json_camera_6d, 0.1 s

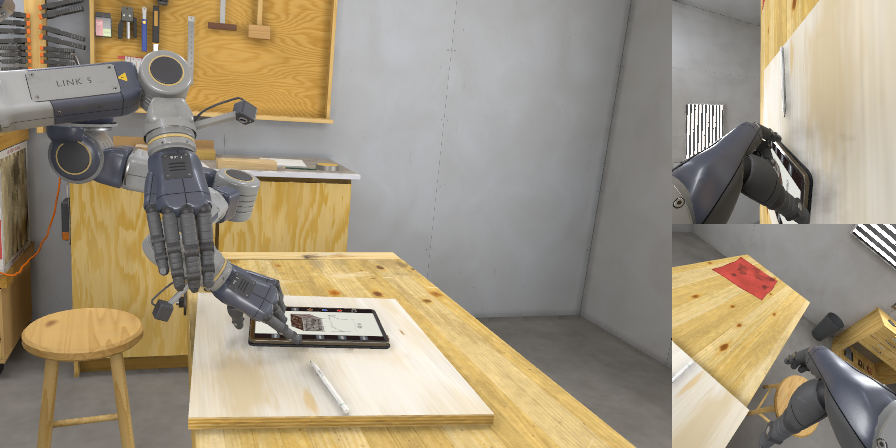R -175 46 775, 1 94 34, 31 32 -90, 96, tips 15 -12 123, 21 106 124, 4 106 125, -13 107 122, -28 104 102. L -120 187 1073, 21 63 74, -91 -15 39, 72, tips 15 12 123, 16 -106 124, 6 -44 74, -10 -40 66, -22 -39 60. Camera 468, 7 -97 -21
{"right": {"position": [-0.175, 0.046, 0.775], "rotation": [0.950, -0.111, 0.293, 0.313, 0.317, -0.895], "gripper": 0.096, "thumb": [0.015, -0.012, 0.123], "index": [0.021, 0.106, 0.124], "middle": [0.004, 0.106, 0.125], "ring": [-0.013, 0.107, 0.122], "little": [-0.028, 0.104, 0.102]}, "left": {"position": [-0.120, 0.187, 1.073], "rotation": [-0.357, 0.758, -0.546, -0.910, -0.151, 0.386], "gripper": 0.072, "thumb": [0.015, 0.012, 0.123], "index": [0.016, -0.106, 0.124], "middle": [0.006, -0.044, 0.074], "ring": [-0.010, -0.040, 0.066], "little": [-0.022, -0.039, 0.060]}}

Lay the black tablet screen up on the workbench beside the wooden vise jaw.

{"right": {"position": [-0.175, 0.046, 0.775], "rotation": [0.950, -0.112, 0.293, 0.313, 0.317, -0.895], "gripper": 0.096, "thumb": [0.015, -0.012, 0.123], "index": [0.021, 0.106, 0.124], "middle": [0.004, 0.106, 0.125], "ring": [-0.013, 0.107, 0.122], "little": [-0.028, 0.104, 0.102]}, "left": {"position": [-0.117, 0.198, 1.084], "rotation": [-0.358, 0.757, -0.547, -0.910, -0.150, 0.387], "gripper": 0.072, "thumb": [0.015, 0.012, 0.123], "index": [0.016, -0.106, 0.124], "middle": [0.006, -0.043, 0.075], "ring": [-0.010, -0.040, 0.066], "little": [-0.022, -0.039, 0.060]}}
